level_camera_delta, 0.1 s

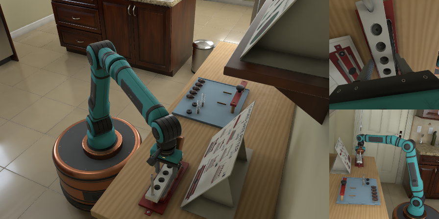R 12 879 750, 0 100 0, -91 0 41, 60. Base. Camera 948, 1 61 80, 100 -1 0

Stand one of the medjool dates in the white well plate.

R491469504 B500500500
